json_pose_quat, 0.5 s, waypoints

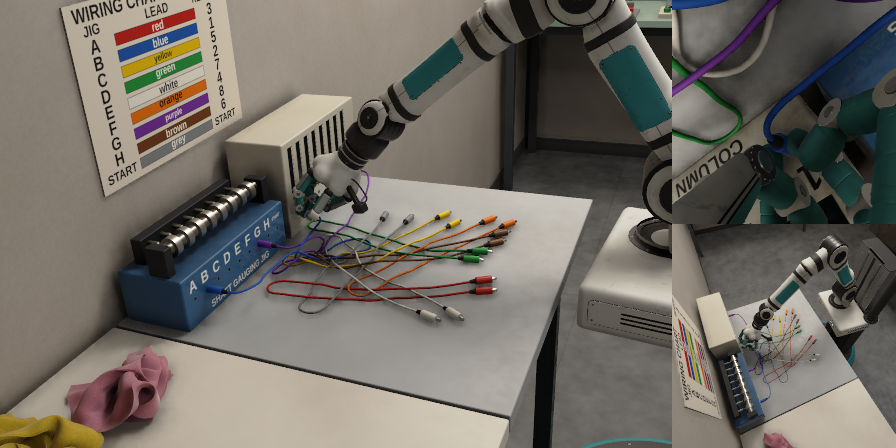R 722 138 51, 62 21 -76, 76 7 64, 17, tips 0 28 100, 26 -8 108, 12 -1 137, -10 -3 136, -26 -9 108. Camera -69 1227 666, 50 -75 -43, -85 -52 -8
{"arm": {"position": [0.722, 0.138, 0.051], "rotation": [0.177, 0.614, 0.709, 0.300], "gripper": 0.017, "thumb": [0.000, 0.028, 0.100], "index": [0.026, -0.008, 0.108], "middle": [0.012, -0.001, 0.137], "ring": [-0.010, -0.003, 0.136], "little": [-0.026, -0.009, 0.108]}}

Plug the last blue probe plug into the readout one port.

{"arm": {"position": [0.728, 0.138, 0.052], "rotation": [0.239, 0.591, 0.727, 0.256], "gripper": 0.002, "middle": [-0.007, 0.000, 0.131], "ring": [0.007, 0.002, 0.131], "little": [-0.026, -0.009, 0.109]}}
